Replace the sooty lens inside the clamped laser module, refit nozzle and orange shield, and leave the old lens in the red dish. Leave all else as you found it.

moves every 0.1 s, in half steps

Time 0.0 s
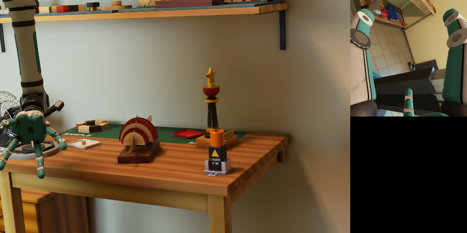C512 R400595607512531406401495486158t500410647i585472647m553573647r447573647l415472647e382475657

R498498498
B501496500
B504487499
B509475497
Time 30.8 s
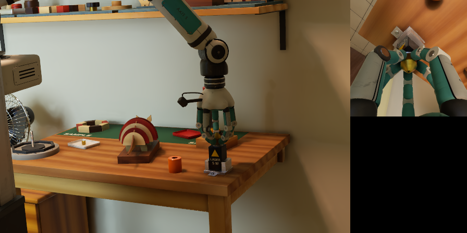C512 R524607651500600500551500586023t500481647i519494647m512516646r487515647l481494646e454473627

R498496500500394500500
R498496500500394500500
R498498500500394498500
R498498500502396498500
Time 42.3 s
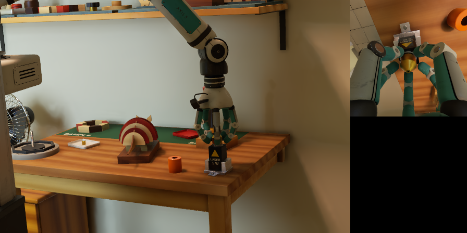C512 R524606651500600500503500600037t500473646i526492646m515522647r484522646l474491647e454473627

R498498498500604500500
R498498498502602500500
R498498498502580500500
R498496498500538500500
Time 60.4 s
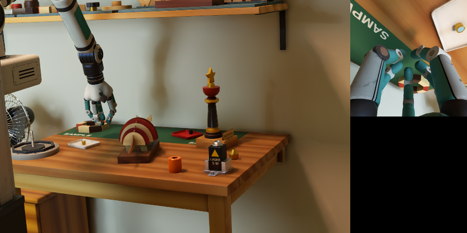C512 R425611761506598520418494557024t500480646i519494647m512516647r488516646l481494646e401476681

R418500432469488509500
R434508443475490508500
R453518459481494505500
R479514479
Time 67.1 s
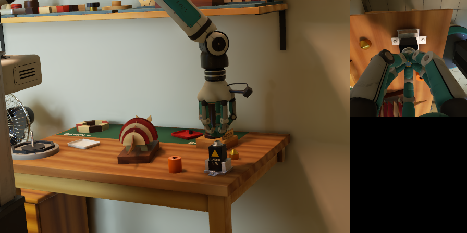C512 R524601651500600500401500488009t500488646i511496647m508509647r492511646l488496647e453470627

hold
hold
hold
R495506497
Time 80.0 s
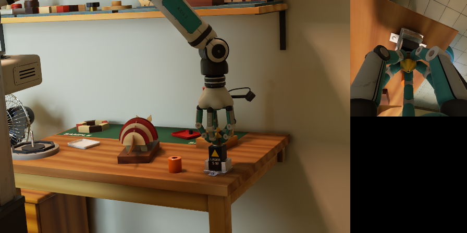C512 R524606650500600500413500450024t500481646i518494646m511516646r488517646l481493646e454473627

R496498499500494500500t500499500i499500500m500499500r500499500l501500500
R496498499500490500500i501500500m501500500r500501500l499500500
R496500501500486500500m501500499
R498500500500476500500t500500499i500500499m500501499r500501499l499500499
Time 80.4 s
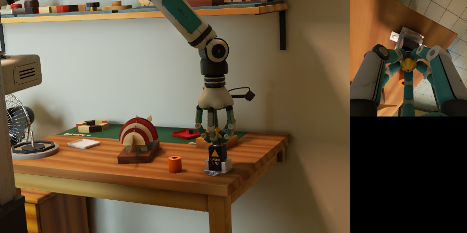C512 R524606651500600500418500442027t500479647i520494647m513517647r487518647l479492647e454473627

R498498498500462500500t500499499i501499499m501501499r499501499l499500499
R498498498500444500500t500495500i504498500m503504500r497504500l495499500
R498498498500428498500t500494500i506498500m503504500
R498496498500412498500t500496500i504499500
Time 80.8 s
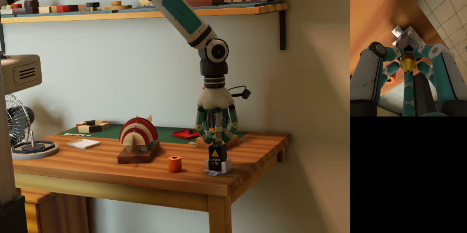C512 R524606650500600500446500416035t500474647i523492646m515520646r485521646l476492646e454473627

R498496498500402500500t500499500l499500500
R498498498500398500500
R498498498500396500500
R498496500500396500500
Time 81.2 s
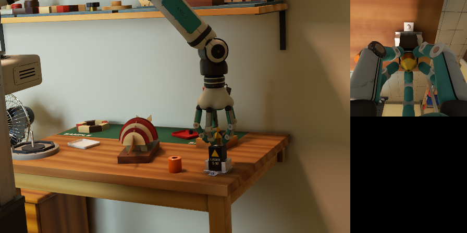C512 R524606650500600500528500404038t500473647i525492646m516522646r484522646l475492646e454473627

R498496500500396500500
R498498498500396500500
R498498498500396500500
R498498498500398500500
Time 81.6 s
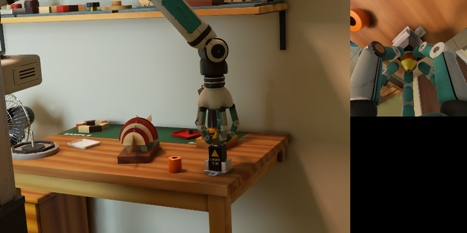C512 R524606651500600500588500452038t500473647i525492646m516522646r484522646l475492646e454473627

R498498498500398500500
R498498498500396500500
R498498498500396500500
R498498498500396500500
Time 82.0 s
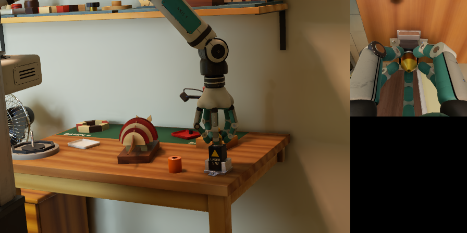C512 R524606650500600500596500528038t500473647i525492646m516522646r484522646l475492646e454473627

R498498498500396500500
R498498498500396500500
R498496500500396500500
R498496500500396500500
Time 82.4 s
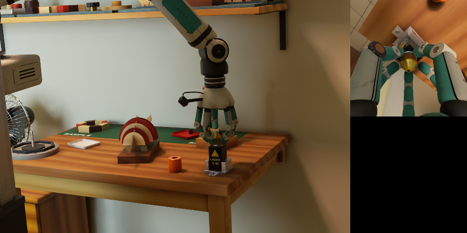C512 R524606651500600500548500588038t500473647i525492646m516522646r484522646l475492646e454473627

R498498498500396500500
R498498498500398498500
R498498498500398498500
R496498499500396500500
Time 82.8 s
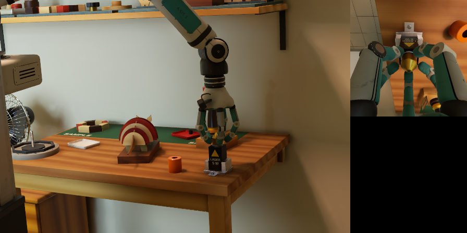C512 R524606650500600500482500598038t500473647i525492646m516522646r484522646l475492646e454473627

R498498498500396500500
R498496498500396500500
R498496498500396500500
R498498500500396500500
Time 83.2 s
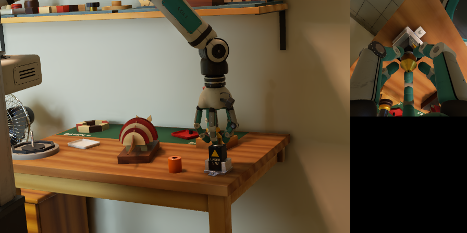C512 R524606650500600500417500556038t500473647i525492646m516522646r484522646l475492646e454473627

R498498498500396498500
R498498498500398498500
R498496498500428500500
R498498498500470500500
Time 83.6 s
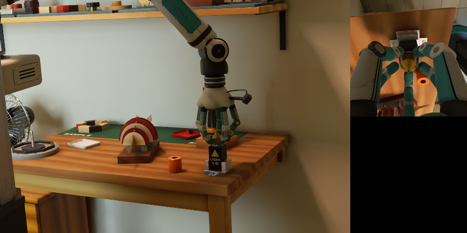C512 R524606650500600500401500488038t500473647i525492646m516522646r484522646l475492646e454473627

hold
hold
R498498498500504500500
R498498500500508500500t500504500i497501500m498497500r502497500l503501500
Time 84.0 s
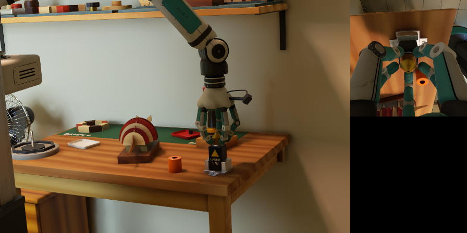C512 R524606650500600500401500490037t500473647i525492646m516522646r484522646l475492646e454473627

R498498500500512500500t500505500i496501500r503496500l504501500
R496498499500516500500t500505500m498497500
R496498499502530500500t500505500i496501500m497497500r503496500l504502500
R498496498502548500500t500505500i496501500m498497500r503496500l504502500
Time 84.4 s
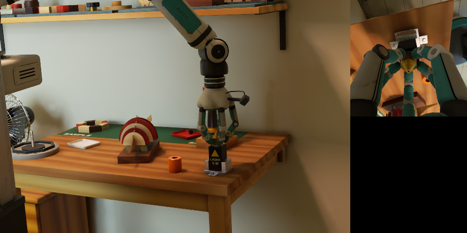C512 R524606651500600500400500509028t500479647i521493646m513518646r487518647l479493646e454473627

R498496498500574500500t500499500i496501500m497496500r503496500l504502500
R498498498500596500500t500501499i500501500m500499500r501499499l501500500
R498498498500604500500t500506497i494503497m496495497r504493496l507501497
R498498498500606500500t500512494i488505493m492490493r507488492l512503493
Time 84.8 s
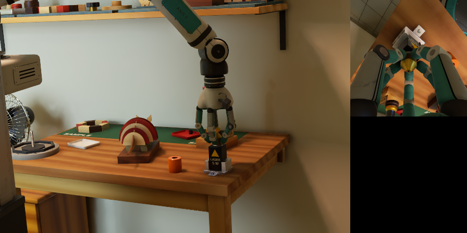C512 R524606651500600500430500571025t500480647i519493646m512517647r488517647l480494647e454473627

R498498498500606500500t500514493i484506491m489487491r510485490l517504490
R498498498500604500500l516504491
R498496498500604500500t500512494r509485491
R498496498500606500500
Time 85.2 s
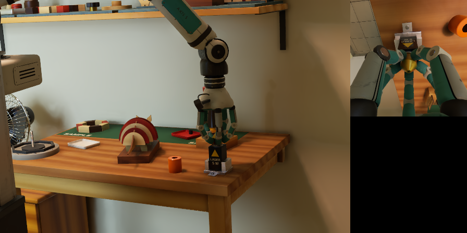C512 R524606650500600500502500600024t500481646i519494646m512516646r489517646l481494646e454473627

R498496498500606500500
R498496498500606500500
R498496498500606500500
R498496498500606500500
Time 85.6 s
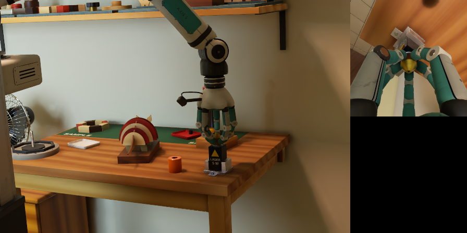C512 R524607651500600500566500575024t500481646i519494646m512516646r489517646l481494646e454473627

R498496498500606500500
R498496498502606500500
R498496498502606500500
R498496498500606500500
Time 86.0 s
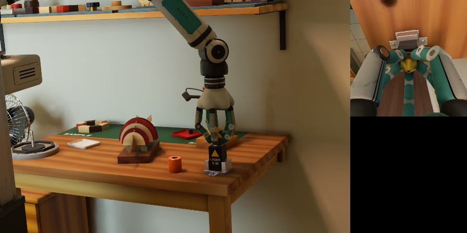C512 R524607651500600500600500495024t500481646i519494646m512516646r489517646l481494646e454473627

R498496498500606500500
R498496498500606500500
R498496498500606500500
R498496498500604500500
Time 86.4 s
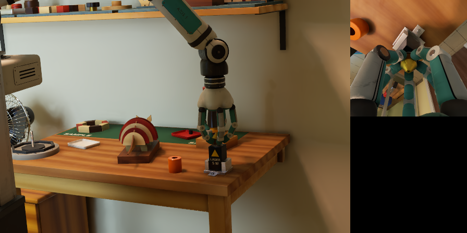C512 R524607651500600500566500425024t500481646i519494646m512516646r489517646l481494646e454473627

R498496498500604500500
R498496498500606500500
R498496498500606500500
R498496498500606500500
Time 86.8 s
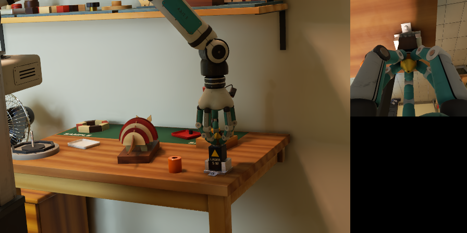C512 R524607651500600500493500400024t500481646i519494646m512516646r489517646l481494646e454473627

R498496498500606500500
R498496498500606498500
R498496498500606498500i485504492r508484491
R498496498500598500500
